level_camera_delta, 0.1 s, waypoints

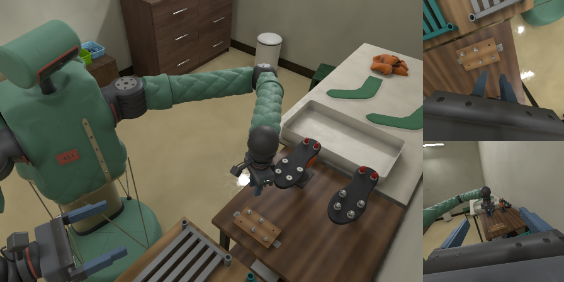R -192 522 295, 85 7 52, 52 -9 -85, 110. L 145 768 577, 0 100 0, -30 0 96, 27. Camera 928, 0 70 72, 100 -1 0

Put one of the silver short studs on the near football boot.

R500500500500500500500 L493583495499503500500
